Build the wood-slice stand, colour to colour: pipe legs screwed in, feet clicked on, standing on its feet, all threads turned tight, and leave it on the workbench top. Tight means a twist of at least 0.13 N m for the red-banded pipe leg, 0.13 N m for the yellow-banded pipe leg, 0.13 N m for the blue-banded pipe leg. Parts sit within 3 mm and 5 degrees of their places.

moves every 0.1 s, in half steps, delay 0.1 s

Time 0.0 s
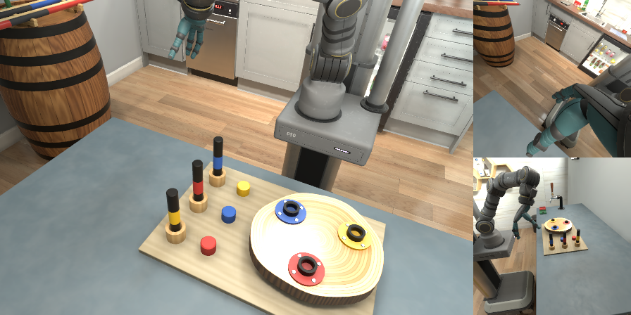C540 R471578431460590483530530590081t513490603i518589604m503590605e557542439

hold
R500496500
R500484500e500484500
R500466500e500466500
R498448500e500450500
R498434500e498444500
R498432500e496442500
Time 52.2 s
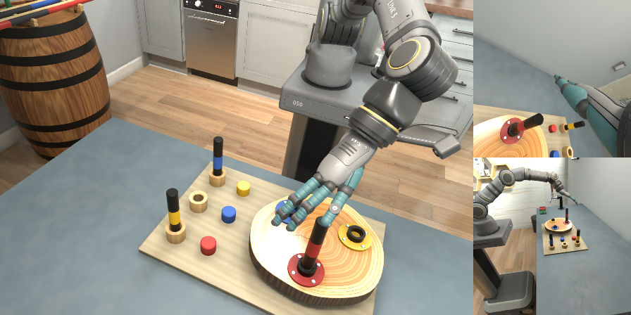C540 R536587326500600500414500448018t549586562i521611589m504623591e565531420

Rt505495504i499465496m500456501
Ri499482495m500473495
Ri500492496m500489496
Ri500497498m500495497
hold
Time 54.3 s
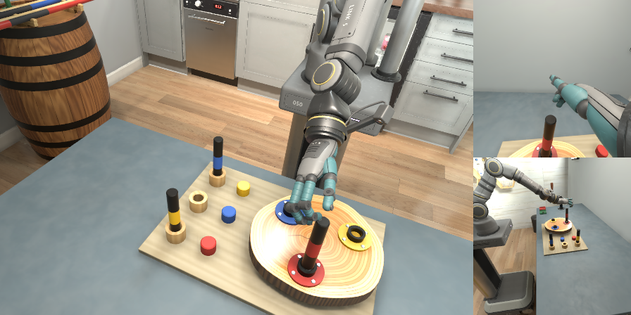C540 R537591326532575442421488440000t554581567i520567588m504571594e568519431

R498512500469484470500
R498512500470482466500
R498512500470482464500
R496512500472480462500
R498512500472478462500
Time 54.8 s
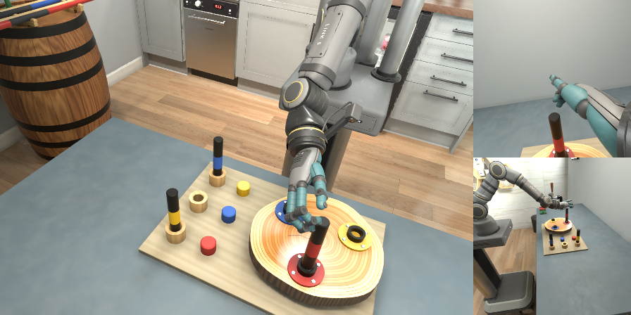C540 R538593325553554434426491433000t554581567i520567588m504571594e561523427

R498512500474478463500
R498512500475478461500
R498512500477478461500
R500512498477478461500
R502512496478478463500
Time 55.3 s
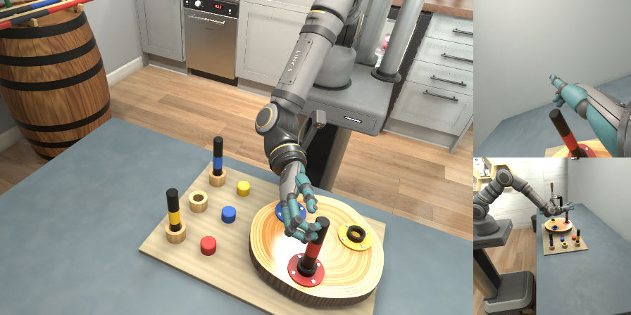C540 R539595325573525437435497424000t554581567i520567588m504571594e552532422

R515514490482482468500
R530514482485486474500
R543512475490492483500i499489494m500487493
R546510473
R535506478i499490494m500489493
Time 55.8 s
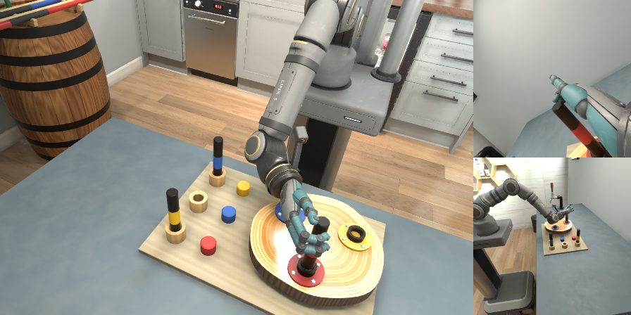C540 R543597323583501445445500417000t554581567i519565587m504568592e546543418

R522504487i500491493m500490492
Ri500492492m500491491
Ri500493492m500492491
Ri500495491m500494491
Ri500495491m500495490
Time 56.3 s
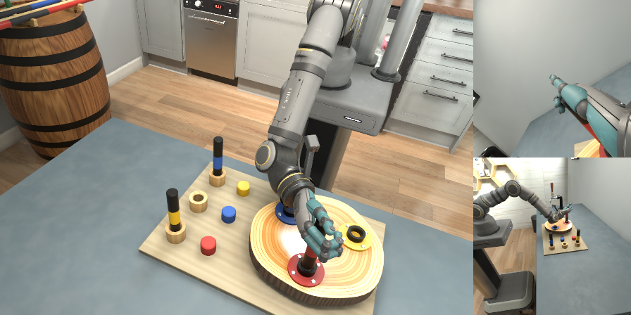C540 R547597320583500445445500417000t554581567i519549575m504551578e548545417

Ri500495491m500495490
Ri500495491m500494490
Ri500496491m500495490
Ri500500499m500500499
Ri500500498m500500498
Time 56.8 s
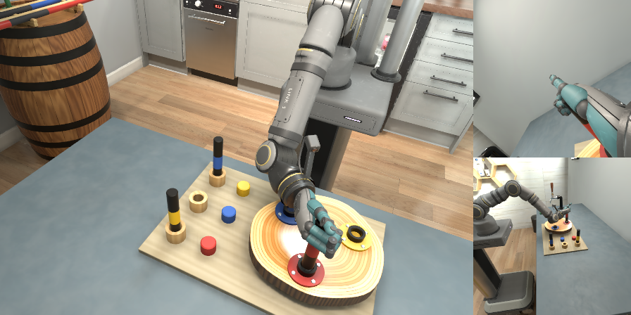C540 R547597320583500445445500417000t554581567i519542562m504542563e548545417

Ri500500497m500500497
hold
Ri500499496m500500496
R498500500500502500500i500499495m500500495
R497500496500516500500i500500494m500500494e514490498
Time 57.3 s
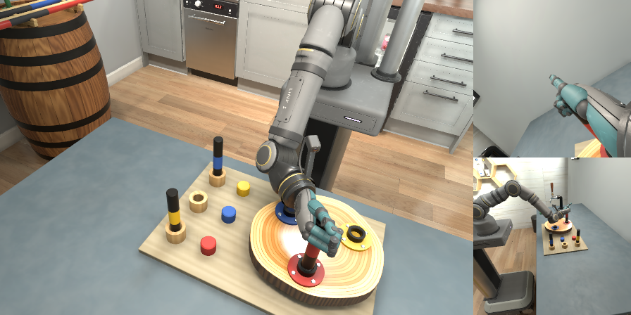C540 R548597320583500445445500417000t555580567i519542561m504542561e548545417

R493500491500532500500i500500494
R489500489500544500500i501500494m500500493
R487500488500550500500i501500494
R487500490500554500500i501500494m500500493
R485500490500554500500i500500494
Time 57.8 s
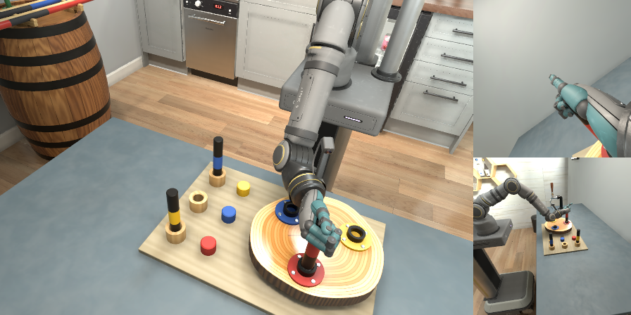C540 R546597317569500427427500431000t555580567i519539558m504539558e551542417

R485500492500554500500i500501493m500501493
R485500492500554500500i500501493m500501493
R485500494500556500500m500502493
R485500494500556500500i501501493m500502492
R484500496500556500500
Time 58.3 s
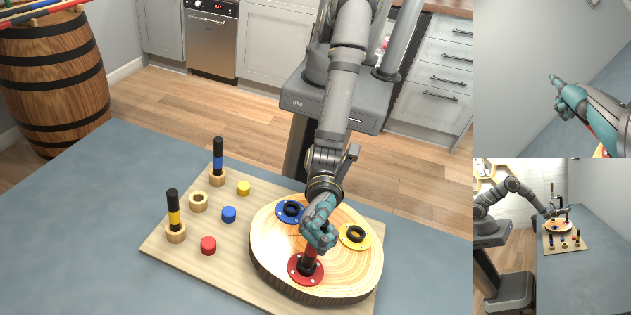C540 R542597314539500408408500461000t555580567i519536556m504536556e557540416

R484500498500556500500i501502493m500503492
R484500498500558500500i500502493m500503492
R486500500500556500500
R490500501500542500500i500503493m500503492
hold
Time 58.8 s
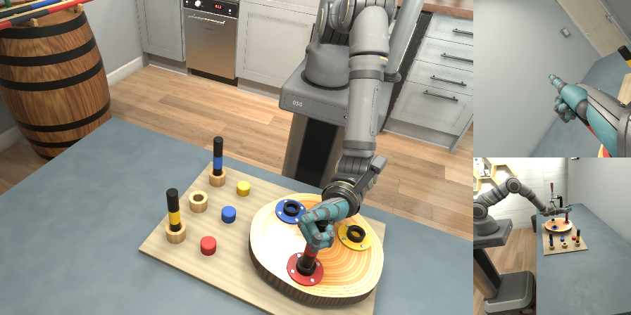C540 R537597313504499400400500496000t556580567i518533554m504533553e563542414

Rm500504492
hold
Rm501504492
hold
R502500502500512500500
R496500501500528500500
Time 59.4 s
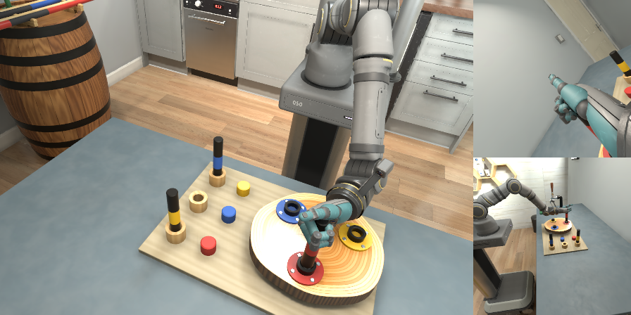C540 R536597313498500400400500502000t556580567i518533553m504532552e564544413

R494500501500534500500
R496502501500528500500
R500502502
hold
hold
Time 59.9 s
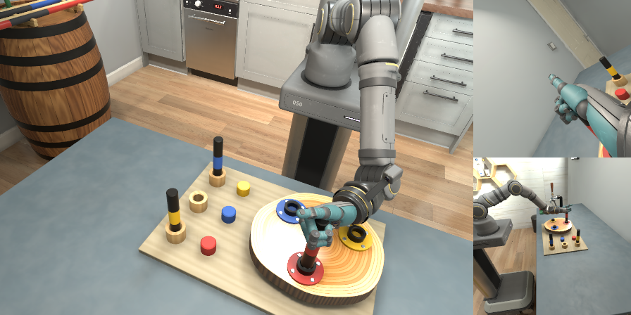C540 R534597313485500401401501515000t556579567i518532552m504531551e566547412

hold
R498500502500520502500
R494500501500534502500
R494500501500534500500
hold
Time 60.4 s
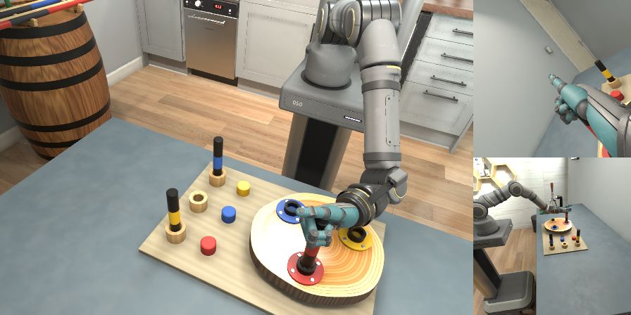C540 R533597313475500403403500525000t556579567i518532551m504531550e566548411

Rm500506494
R504500500
hold
R504500500498504502500
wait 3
Rt498501500i501503497m500504496
Ri500506514m500505515
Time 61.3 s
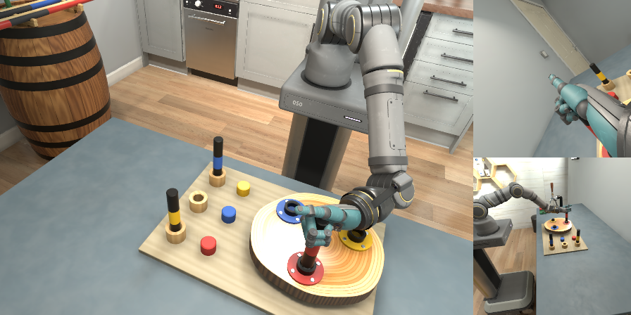C540 R532597313470500405405500530000t556580567i518531551m504531550e567551410

Ri500521531m500520535
Ri501532534m500539541
Ri501532523m500537529
R504498497t498501500i501519509m500522511
R504480497i501510502m500510502
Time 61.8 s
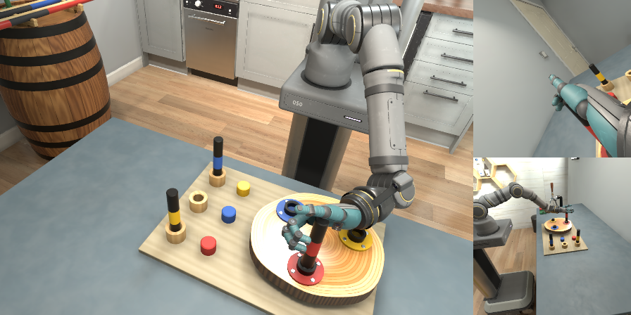C540 R532597314469501405405500531000t555580567i519562587m504565593e567551411

R504458497t498501500i500503501
R502428498t498501500i500502500
R500408498t499500500
R498412500t500499500
R498428500t501499500
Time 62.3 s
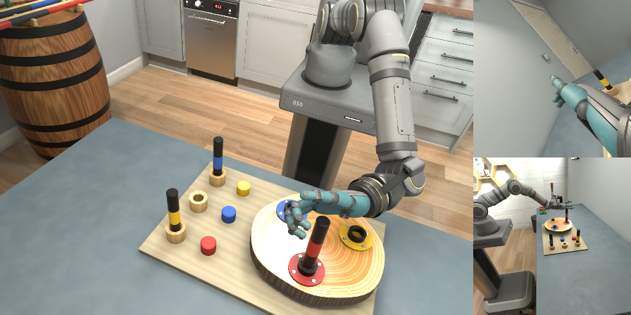C540 R533587313469500405405500531000t553581567i519568588m504571593e567546412

R498456502t501500500
hold
hold
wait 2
Rt502498501i500501502
Rt510482512i500505510m500502503
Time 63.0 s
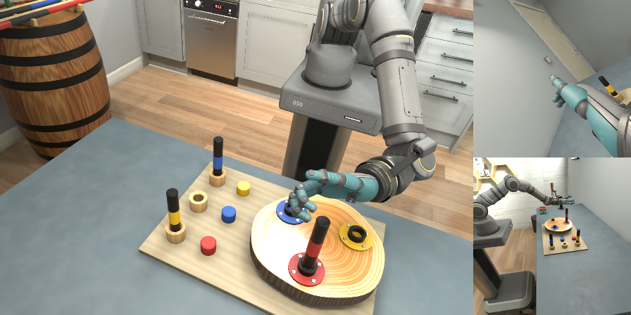C540 R533580313468500405405500532000t554581567i519568588m504571593e567540415

Rt505455528i500513516m501506506
Rt482432536i500515514m501512509
Rt453426526i500512507m501516509
Rt456451512
Rt472470499i500504499
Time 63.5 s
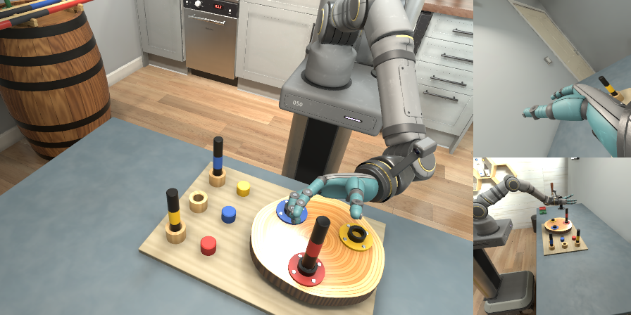C540 R533580313468500405405500532065t535509606i520586605m505586604e567540415

Rt490487497
Rt493493498
hold
hold
Rt499500500
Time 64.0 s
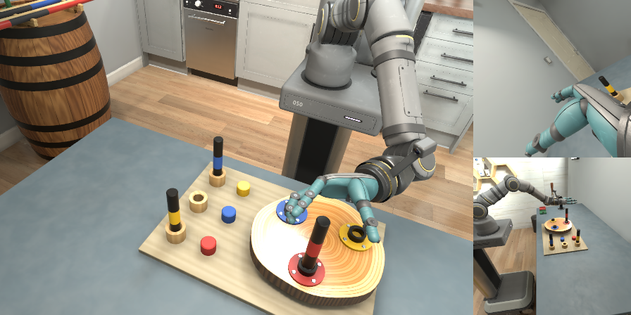C540 R533580313468500405405500532081t513489603i519587605m505589605e567540415

Rt500507501i501499500m500498499
R492494501506498503500t500513501i501493500m500492499
R483488504511494505500t500516501i500490500m500488500
R471476506519488508500t500513500i500492499m500487500e493462521
R461468509527482513500t500506500i500491499m500487500
R452462510532478516500t500506500i500496500m500495500
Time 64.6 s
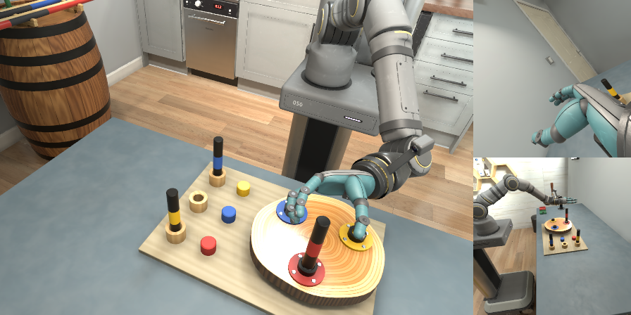C540 R531579313471504404404496529060t513504604i520576606m505578605e566538416

R448460512536476517500i500495500m500495500
R448462516538476517500t500506500i500498500m500499500
R447464520538476517500t501518498i500492500m500492499
R448470526538476519500t500501500i500499500m501500500
R450476530540476517500t500496500i500499500m500499500
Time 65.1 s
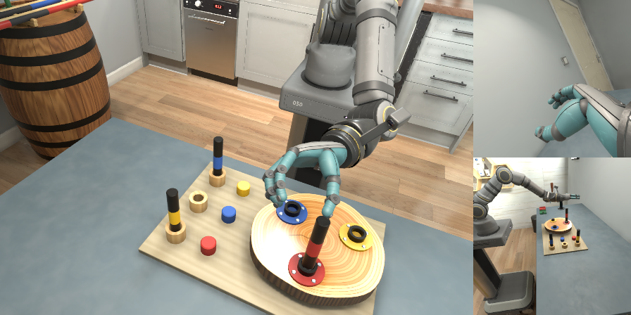C540 R522572316484524404403480511043t513514604i520569605m505569605e562527424

R451482536540476517500m500501501
R453488540540478517500
R456496547540478515500
R457502551540480515500
R463506552539482513500
